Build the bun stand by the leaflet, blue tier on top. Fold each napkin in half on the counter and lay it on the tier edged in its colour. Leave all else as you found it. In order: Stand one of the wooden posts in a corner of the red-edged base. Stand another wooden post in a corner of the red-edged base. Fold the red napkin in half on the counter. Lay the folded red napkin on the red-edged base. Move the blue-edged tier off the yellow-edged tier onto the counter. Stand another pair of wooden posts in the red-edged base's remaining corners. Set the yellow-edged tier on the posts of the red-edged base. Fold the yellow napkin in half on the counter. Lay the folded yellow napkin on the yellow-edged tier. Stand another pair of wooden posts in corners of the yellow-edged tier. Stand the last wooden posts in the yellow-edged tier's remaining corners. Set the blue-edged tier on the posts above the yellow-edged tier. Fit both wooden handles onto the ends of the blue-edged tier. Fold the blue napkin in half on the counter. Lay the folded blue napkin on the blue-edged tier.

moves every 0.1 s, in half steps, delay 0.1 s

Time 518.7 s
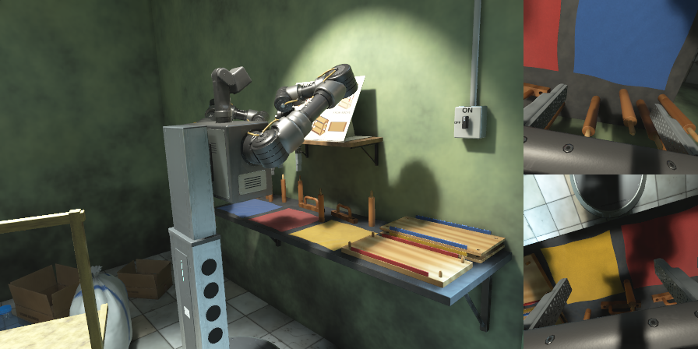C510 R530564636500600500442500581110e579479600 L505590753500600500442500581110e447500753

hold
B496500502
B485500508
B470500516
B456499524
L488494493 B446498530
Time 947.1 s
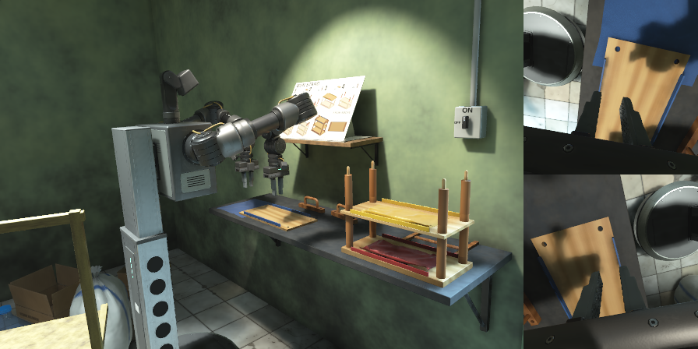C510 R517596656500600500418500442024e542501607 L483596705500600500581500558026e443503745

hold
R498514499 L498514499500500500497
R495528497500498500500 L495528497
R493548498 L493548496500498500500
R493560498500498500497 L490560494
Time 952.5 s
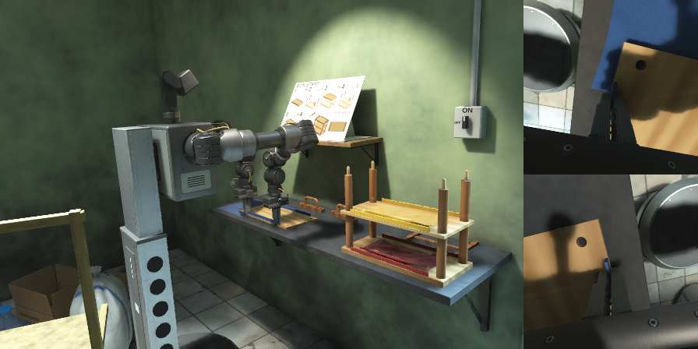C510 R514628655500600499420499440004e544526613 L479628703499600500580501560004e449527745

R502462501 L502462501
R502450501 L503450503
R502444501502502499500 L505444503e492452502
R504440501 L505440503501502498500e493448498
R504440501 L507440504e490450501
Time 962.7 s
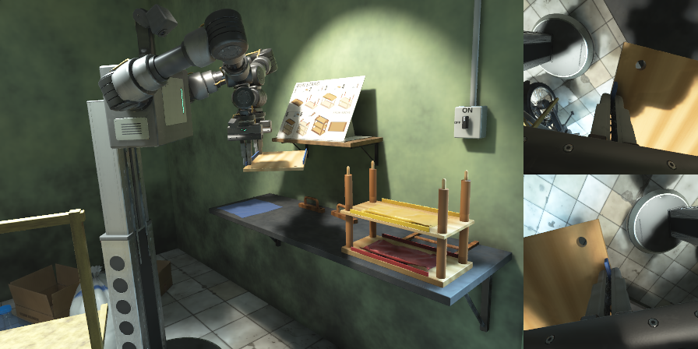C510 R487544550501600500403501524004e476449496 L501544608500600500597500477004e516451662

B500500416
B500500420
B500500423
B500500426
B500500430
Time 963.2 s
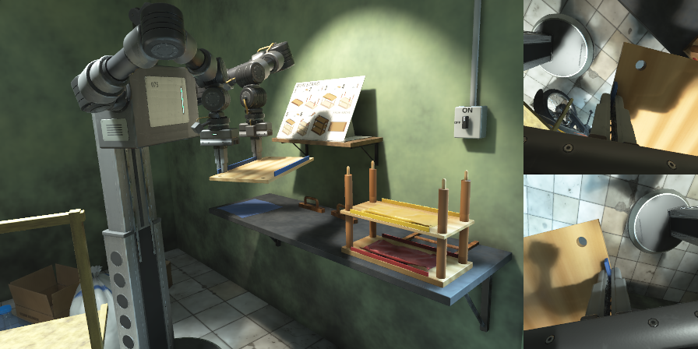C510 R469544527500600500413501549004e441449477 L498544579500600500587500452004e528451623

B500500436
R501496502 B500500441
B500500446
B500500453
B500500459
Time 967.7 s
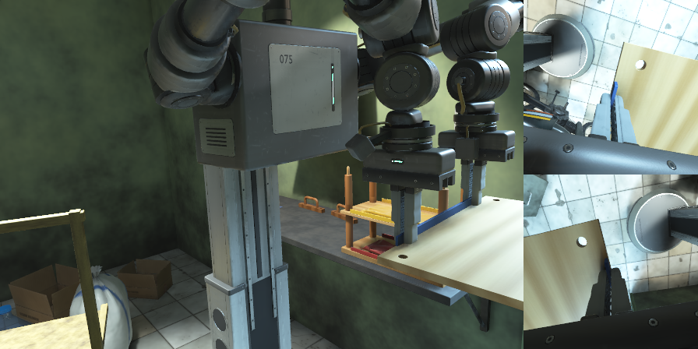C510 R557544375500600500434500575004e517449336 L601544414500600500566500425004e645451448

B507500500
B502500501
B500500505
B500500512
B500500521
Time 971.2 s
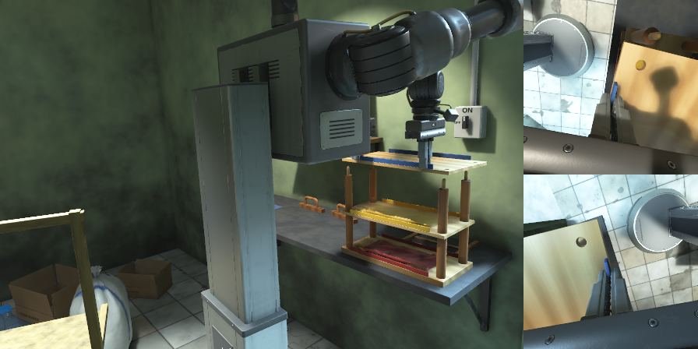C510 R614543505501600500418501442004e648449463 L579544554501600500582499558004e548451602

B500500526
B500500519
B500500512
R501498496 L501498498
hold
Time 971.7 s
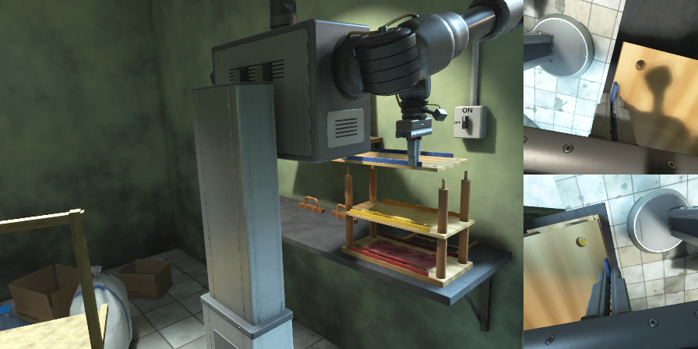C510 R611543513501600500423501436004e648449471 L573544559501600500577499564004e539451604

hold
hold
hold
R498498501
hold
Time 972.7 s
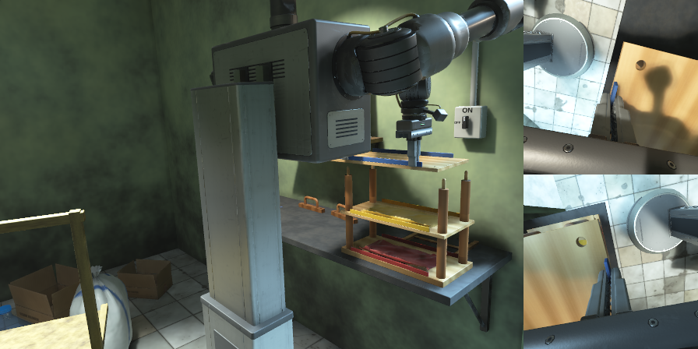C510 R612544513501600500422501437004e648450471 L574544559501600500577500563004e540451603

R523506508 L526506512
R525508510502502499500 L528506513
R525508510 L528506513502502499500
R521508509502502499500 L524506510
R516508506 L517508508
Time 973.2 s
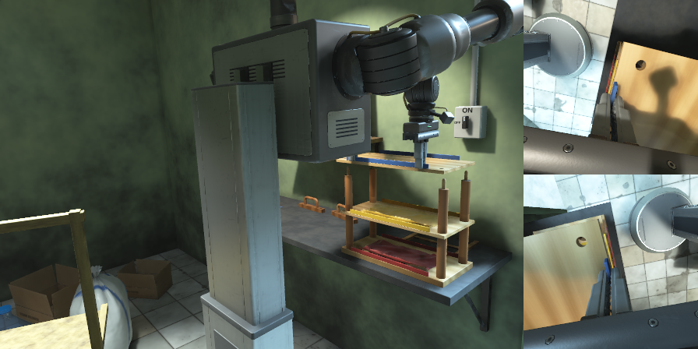C510 R618546515500600500422500438004e650452469 L581546562500600500579500562004e542454603

R507508504 L509510504
R502508501 L503510503
R501506502 L501508502
R500504500 L501504502
L500502500
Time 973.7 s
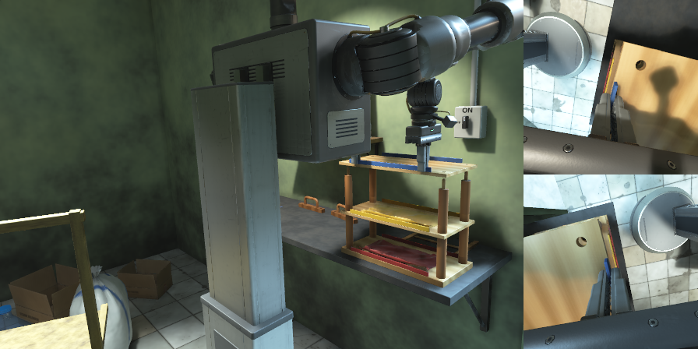C510 R619549516500600500421500438004e650454470 L582549563500600500579500562004e543456603

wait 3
R498498501
hold
hold
R500500500 L500500500
R500502500 L500502500
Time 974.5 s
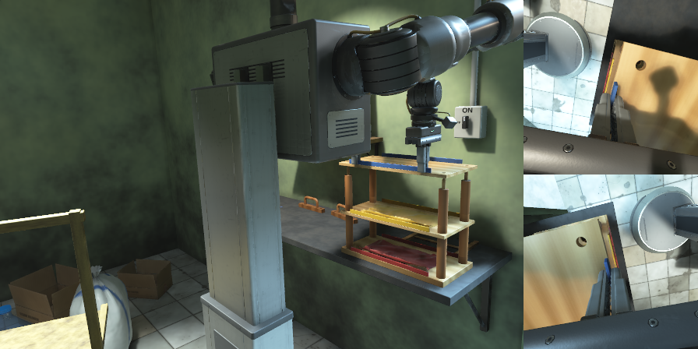C510 R619549516500600500421500438004e650454470 L582549563500600500579500562004e543456603

R500502500 L498504501
R498504501 L498504501
R498506501 L499506502
R500508500 L500508500
R500508500 L500510500
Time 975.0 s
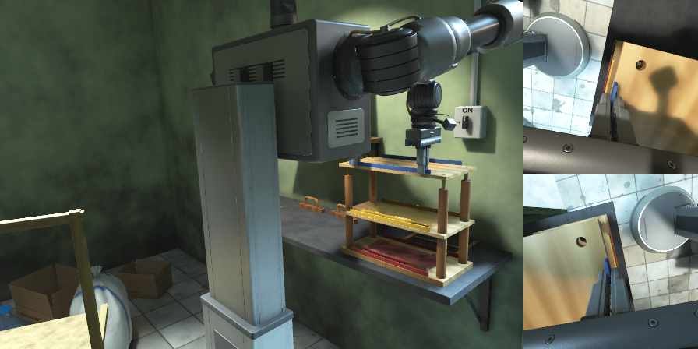C510 R619551516500600500421500438004e650456470 L582551563500600500579500562004e543457603

R500508500 L500508500
R500508500 L500508500
R499506498 L500506500
hold
hold
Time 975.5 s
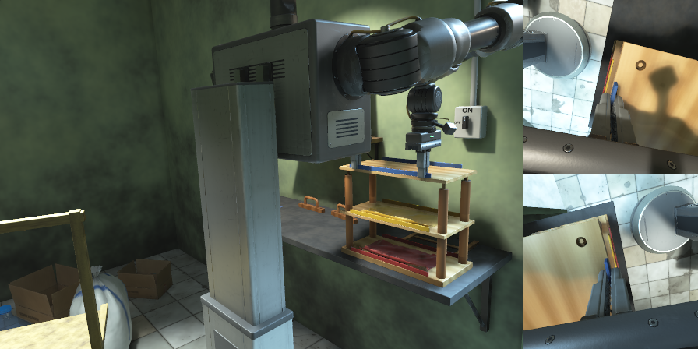C510 R619553516500600500421500438004e651458471 L583553563500600500579500562004e544459603

hold
R500502500 L498502501
R500508500 L498508501
R500512500 L498512501
R500510500 L500512500
R500510500 L500510500
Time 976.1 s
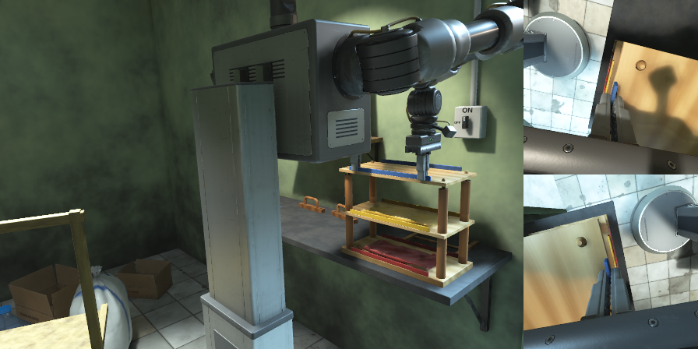C510 R619556516500600500421500438004e651460471 L583555563500600500579500562004e544461603

R499510498 L500510500
R499510498 L499510498
R499508498 L499508498
R500506500 L498508501
R498506501 L498506501
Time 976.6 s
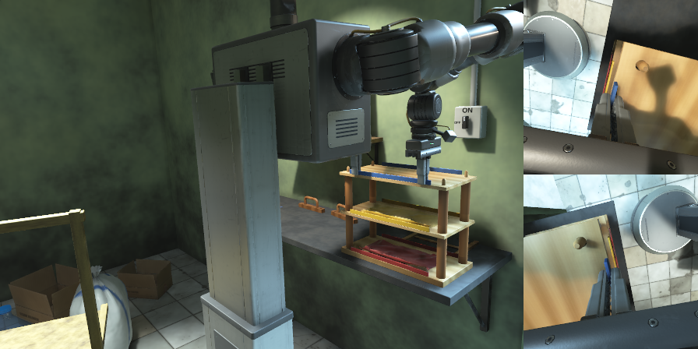C510 R619558516500600501421501438004e651462472 L583558563501600500579499562004e545463603

L498504501
hold
R500504500
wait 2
R500502500498500501516 L500502500499500502516
R500500500 L500500500
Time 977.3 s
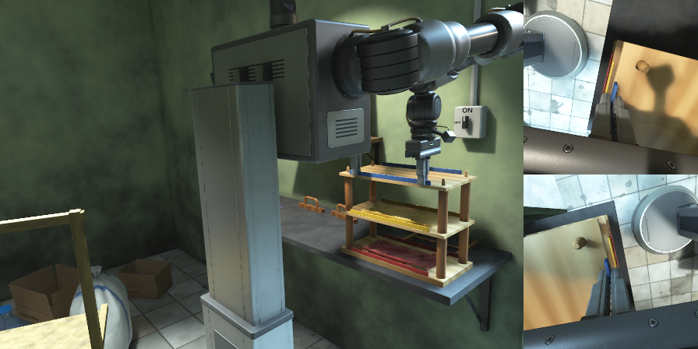C510 R619558516500600501421501438004e651462472 L582558563501600500579500562004e545463603

hold
hold
hold
hold
hold
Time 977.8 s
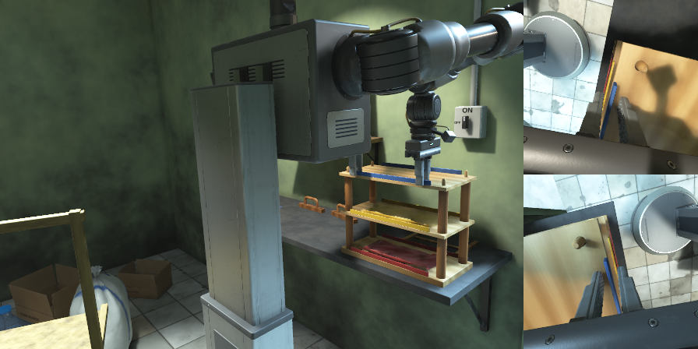C510 R619558516500600500421500438020e651462472 L583558563500600500579500562020e545463603

hold
hold
hold
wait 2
R500488500500500500504 L500488500500500500504
R500474500502500499510e496474495 L500474500502500499510e496472499
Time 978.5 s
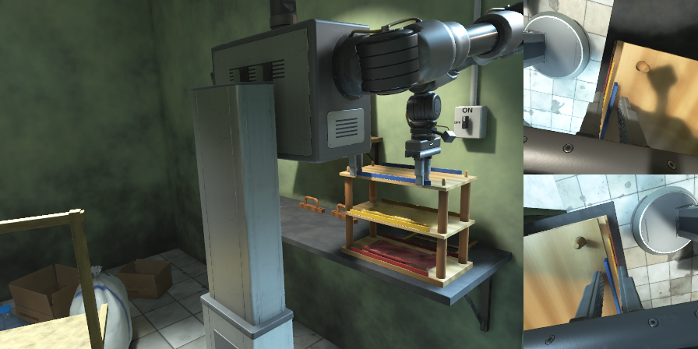C510 R619558516500600500421500438020e651461472 L582558563500600500579500562020e545463603

R500458500503500497500 L500456500503500495500
R500448500506500492509 L500448500506500492506
R501444502511500487500 L501444502511500487500
R503446503512500484500 L503448503514500484500
R503458503511500487500 L505458503512500484500e494454487
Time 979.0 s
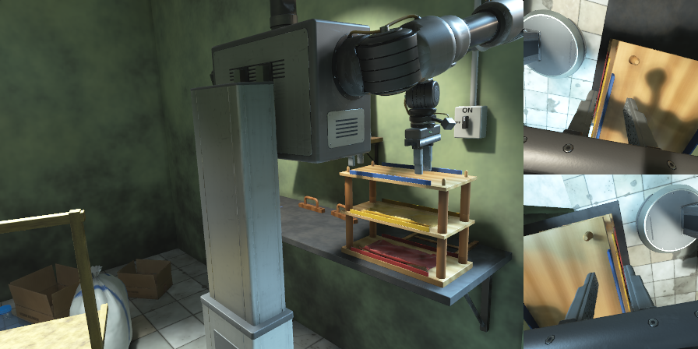C510 R620545516508599507422511439035e649451470 L583545563509599507578489562036e542452602

R503470503509500489500 L505470503509500489500e496458487
R502484501 L502484501e498476492
R502496499501500498500 Le501492496
L500500500
hold
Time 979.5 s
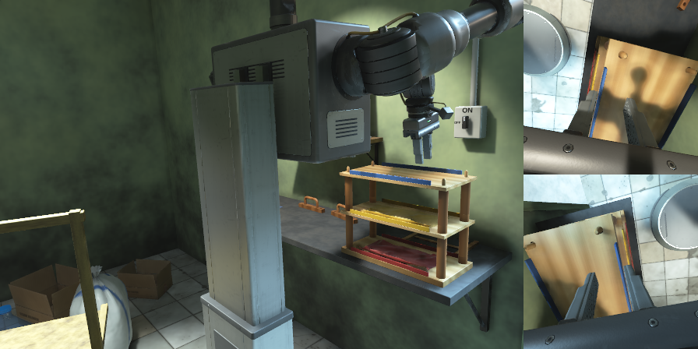C510 R620541517513598511423517439035e648447469 L583541563514598511577483561036e542447600

hold
hold
hold
hold
L498500501
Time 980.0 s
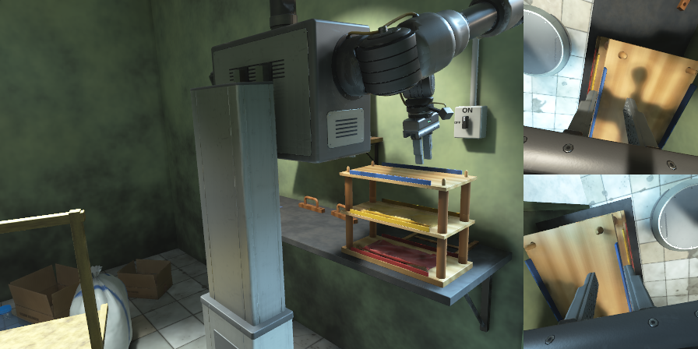C510 R620541517513598511423517439035e648447469 L583541564513599511577483561036e542447600

hold
hold
hold
hold
B500500503
B500500509
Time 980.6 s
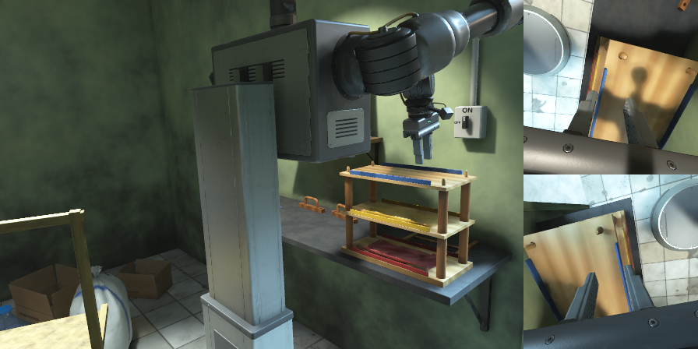C510 R620541517513598511423517439035e648447470 L583541564513599511577483561036e541447600

B500500517
B500500525
R497498503 B500500532
B500500538
B500500543
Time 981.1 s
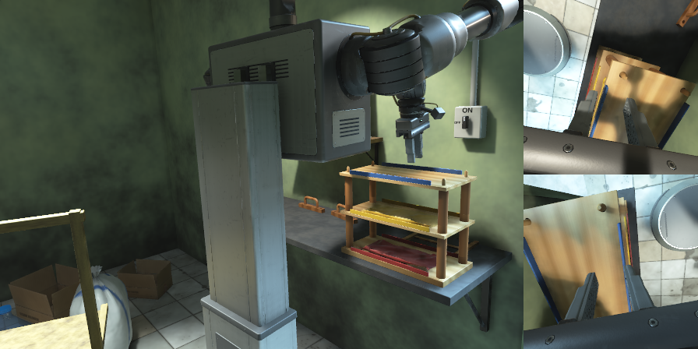C510 R614541529512598512430517431035e647447483 L572541571512599512570483569036e529447602

R498500501 L498498501 B500500548
B500500554
L498500501 B500500561
R499500502 B500500566
L496500501 B500500569
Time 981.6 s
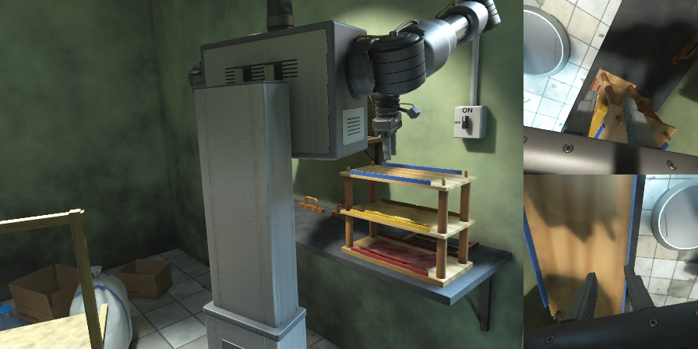C510 R601541548509598515445517419035e642447511 L551541581509599514555483582036e501447603

B500500573
B500500577
B500500579
B500500582
R498498499 L498500499 B500500585
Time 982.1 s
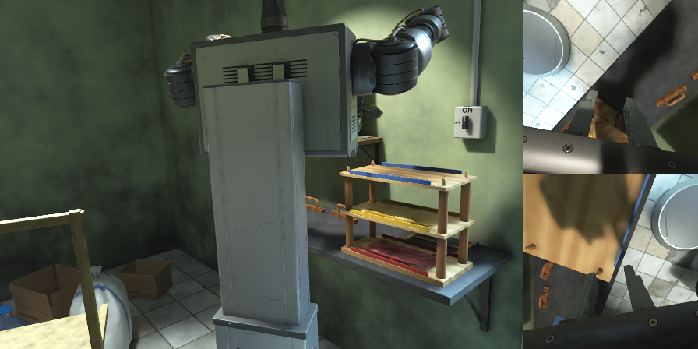C510 R575541570505598517470517406035e625447546 L518541587505599516530483594036e463447594

B500500585
B500500585
B500500586
B500500586
B500500585
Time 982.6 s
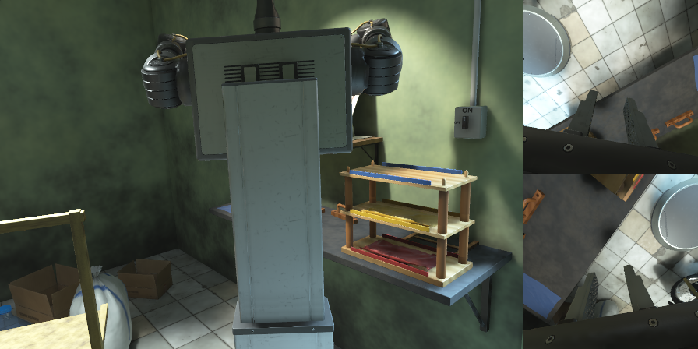C510 R540541584500599517501517402035e595447577 L481541583500599517499483599036e426447573

B500500583
B500500582
B500500579
B500500576
R502500499 B500500572
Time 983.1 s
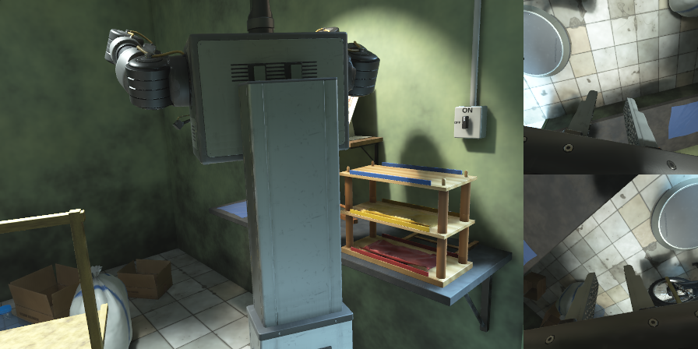C510 R505541587495599516530517406035e560447597 L449541569495599516470483594036e400447543

B500500568
B500500564
B500500557
L502500501 B500500552
B500500547
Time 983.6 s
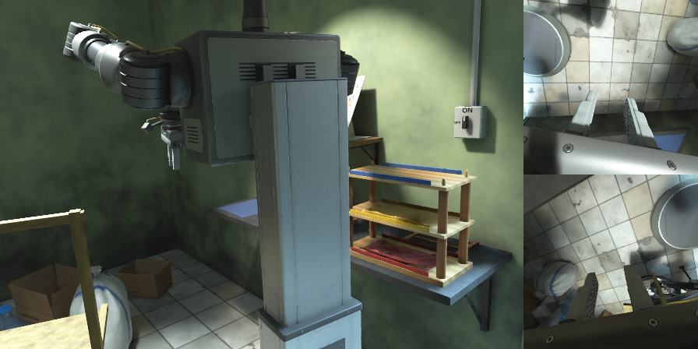C510 R479541583491598515550517415035e530447604 L428541552491599515450483585036e386447516

B500500541
B500500534
R502500501 B500500528
B500500520
R504500501 L502498501 B500500513
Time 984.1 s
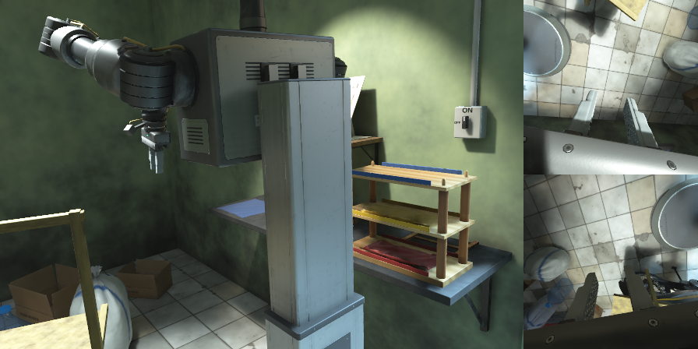C510 R466541578489598514560517422035e514447606 L419541541490599514440483578036e382447501

L503498503 B500500507
B502500502
B507500500
B513500499
B520500499
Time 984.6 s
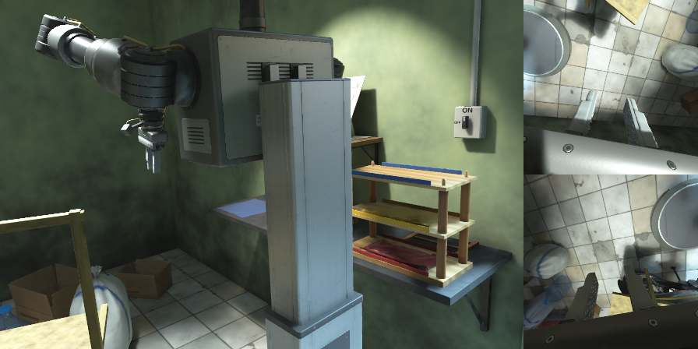C510 R464541579489598514561518423035e510447608 L417541542489598514439482577036e380447501

B526500499
B532500500
L499502502 B538500500
B544500500
B549500500
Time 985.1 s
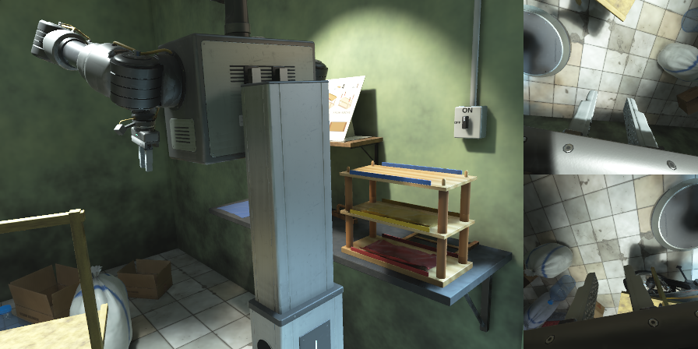C510 R452541593489598514561518423035e499447622 L405541556489598514439483577036e369447515

B553500500
B557500500
B561500500
B565500500
B568500500
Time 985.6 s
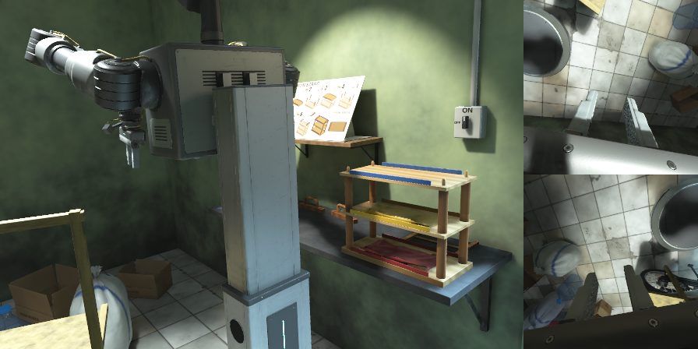C510 R430541620489598514561517423035e480447646 L383541583489598513439483577036e349447539

B569500500
B570500500
B570500500
B571500501
B572500501
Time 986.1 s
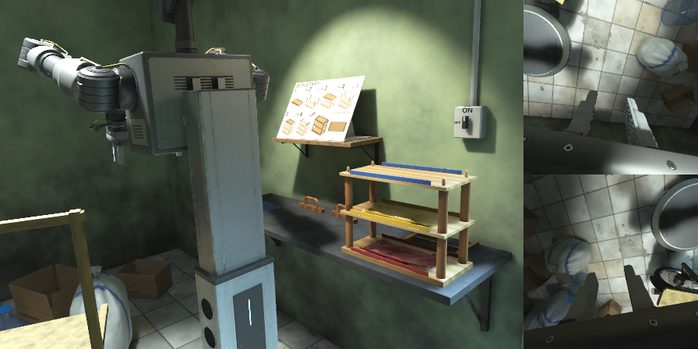C510 R406541649489598514561517423035e456447674 L359541612489598513439483577036e325447568

B570500500
B568500500
B567500500
B565500500
B561500500
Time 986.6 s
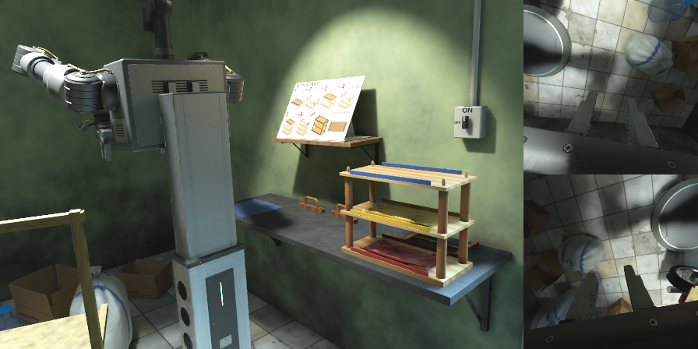C510 R385541675489599513561517423035e432447702 L338541638489599513439483577036e302447596

B556500500
B552500500
B548500500
B543500500
B538500500
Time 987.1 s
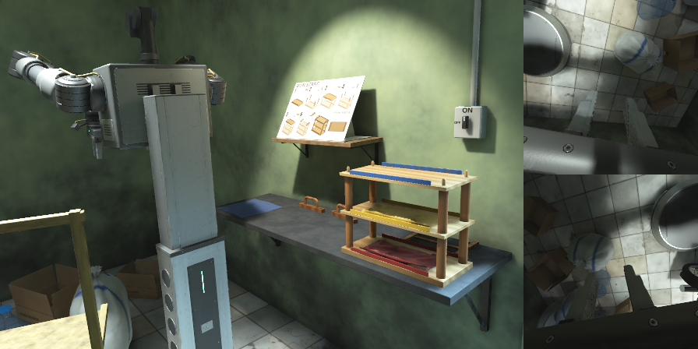C510 R368542696489599513561517423035e415447723 L321541659489599513439483577036e285447617

B532500500
B526500500
B520500500
B513500500
B506500500
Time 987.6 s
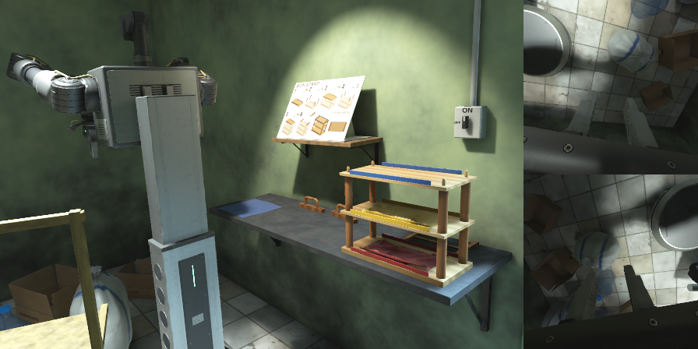C510 R359542706489599513561517423035e407447733 L313542669489599513439483577036e277447627

B502500498
B500500494
B500500487
B500500480
R501500504 B500500473
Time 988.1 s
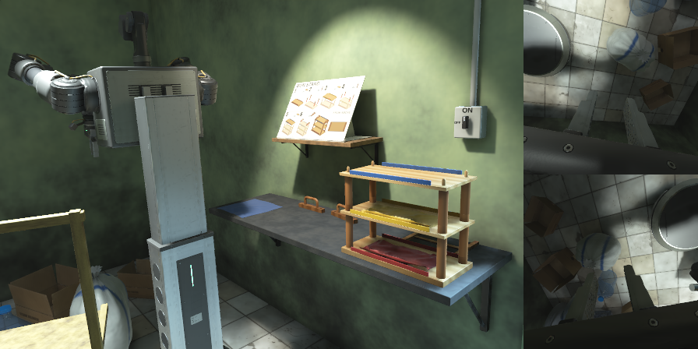C510 R363541707490598514558517421035e411447734 L315541671490598514441483579036e277447631

B500500467
B500500461
L504498499 B500500456
R504500499 B499500451
R502500499 L502500501500502500500 B500500444
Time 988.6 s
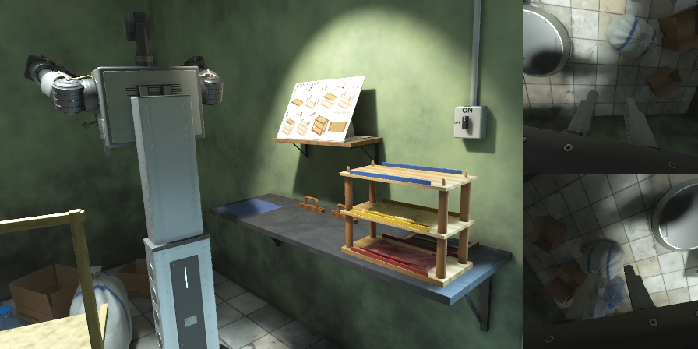C510 R380541712492598515546517413035e432447731 L327541684492599515454483587036e284447650

B500500440
B500500435
B500500431
B500500427
B500500424
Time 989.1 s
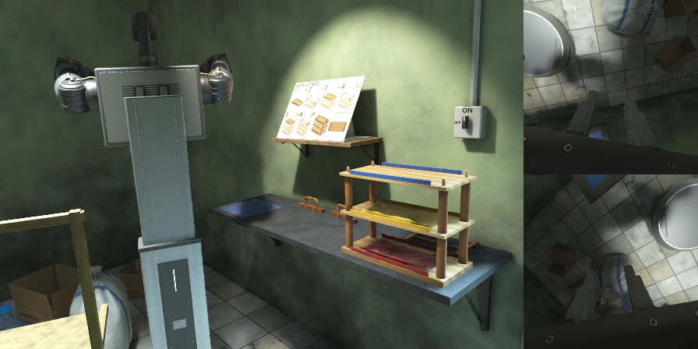C510 R412541716496598517521517404035e463447721 L354541703496599517480483596036e300447679

B500500420
R502500499 B500500417
R504500499 B500500416
R502500499500502500500 B500500414
B500500414
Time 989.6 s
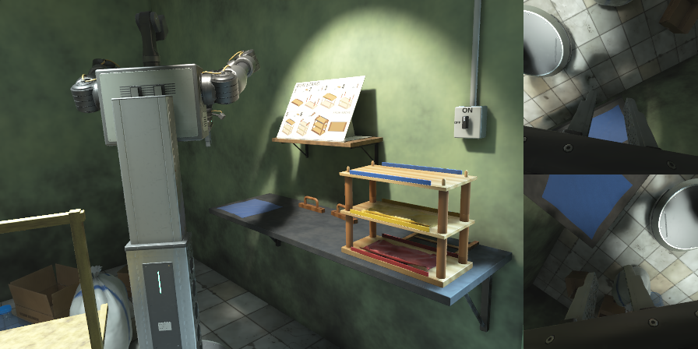C510 R444541710501599517493517402035e498447698 L385541714501599517507483598036e330447707

R499498498 B500500413
B500500414
B500500413
B500500414
B500500415
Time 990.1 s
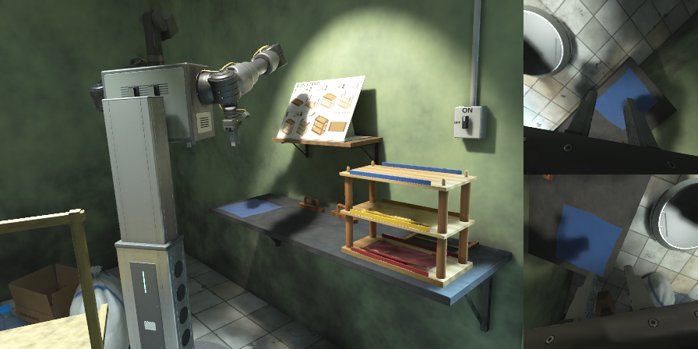C510 R481541690507599516459517410035e525447664 L426541714507599516541483590036e368447726

R499500498 B500500418
B500500420
B500500424
B500500427
B500500430
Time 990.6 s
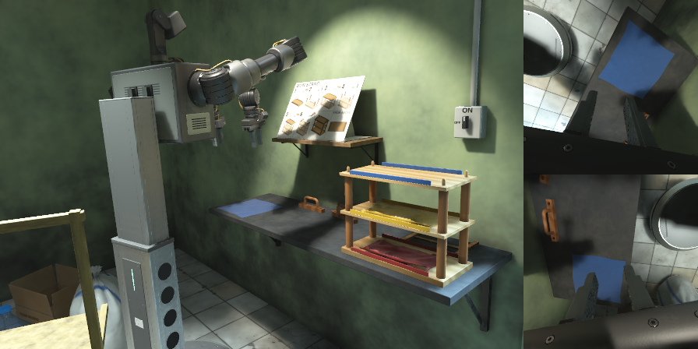C510 R502541667511598514437517424035e539447628 L455541705511599513562483576036e406447731

B500500434
B500500441
B500500445
B500500450
R497498503 B500500455
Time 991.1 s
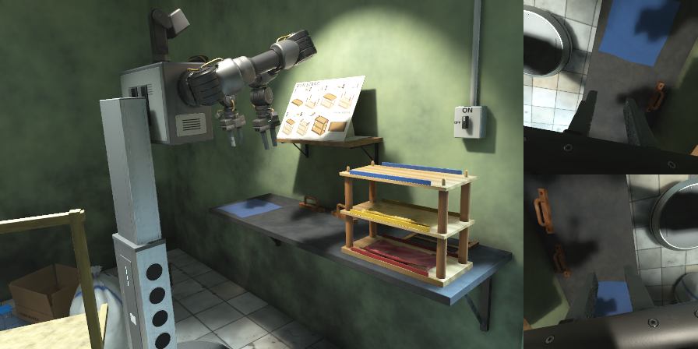C510 R515541645513598511422517439035e543447598 L478541692513599511578483561036e436447728

B500500462
B500500468
L499500502 B500500475
B500500481
R499500502500498500500 B500500487
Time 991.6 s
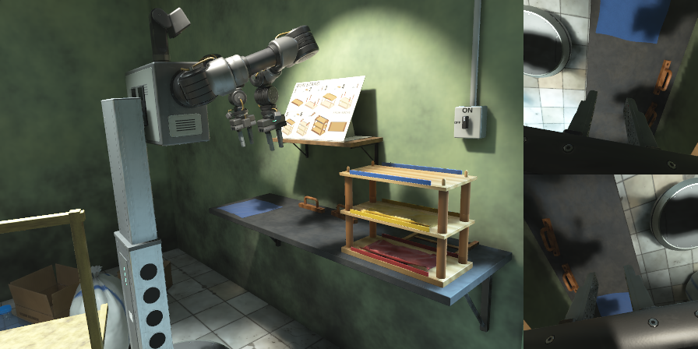C510 R519541633515598509416517448035e542447583 L488541683514599509584483552036e450447724

L496500501
hold
hold
hold
hold
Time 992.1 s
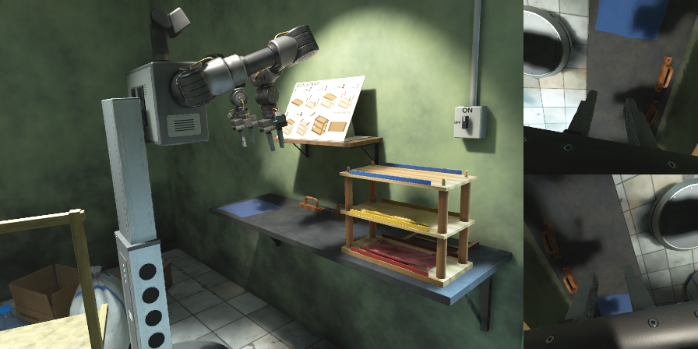C510 R519541632515598509416517449035e542447582 L488541683515599509584483551036e451447724

hold
hold
R500504500 L500504500
R500516500e500516500 L500516500e500516500
R500530500e500532500 L500530500e500532500
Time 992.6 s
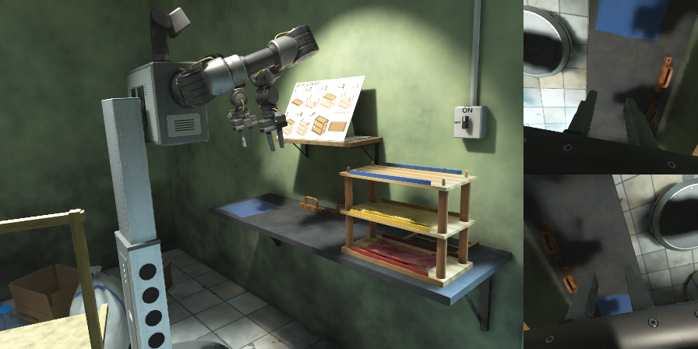C510 R519543632515598509416517449035e542448582 L488543683515599509584483551036e451448724

R500544500e500544500 L500544500e500544500
R500552500e501550502 L500552500e502550501
R500556500e501554504 L500556500e502552501
R500548500e501548502 L500548500e502548499
R500544500e500544500 L500544500e500544500
